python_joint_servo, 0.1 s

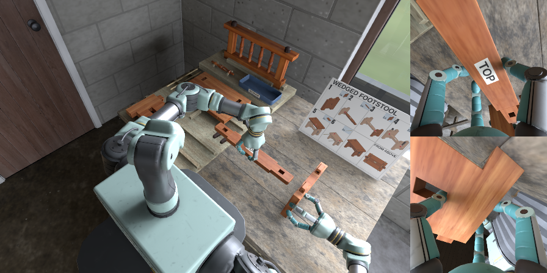R joints 34 51 -53 76 -52 85 -44, 452 -195 894, 0 100 -7, -100 0 -4, 76, tips 0 -66 145, 25 23 144, -32 21 145. L joints 80 22 -87 93 -137 110 36, 516 75 904, 2 2 -100, 100 1 2, 49, tips 0 52 146, 19 -15 143, -15 -16 143. Torso joints 386. Base. Camera -78 -211 1790, 46 43 -78, 70 -71 2
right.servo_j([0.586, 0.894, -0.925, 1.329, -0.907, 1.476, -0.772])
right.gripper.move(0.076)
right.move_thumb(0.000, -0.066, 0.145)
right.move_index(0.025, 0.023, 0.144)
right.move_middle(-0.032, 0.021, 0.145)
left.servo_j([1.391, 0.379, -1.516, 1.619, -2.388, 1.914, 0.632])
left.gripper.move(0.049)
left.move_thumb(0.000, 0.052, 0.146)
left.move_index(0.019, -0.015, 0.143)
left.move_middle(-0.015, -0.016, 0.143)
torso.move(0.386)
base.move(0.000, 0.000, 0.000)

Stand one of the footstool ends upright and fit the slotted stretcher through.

right.servo_j([0.581, 0.896, -0.925, 1.330, -0.908, 1.474, -0.777])
right.gripper.move(0.065)
right.move_thumb(0.000, -0.058, 0.146)
right.move_index(0.035, 0.021, 0.144)
right.move_middle(-0.042, 0.023, 0.145)
left.servo_j([1.392, 0.379, -1.515, 1.622, -2.389, 1.916, 0.634])
left.gripper.move(0.034)
left.move_thumb(0.000, 0.014, 0.136)
left.move_index(0.019, 0.007, 0.138)
left.move_middle(-0.015, 0.010, 0.136)
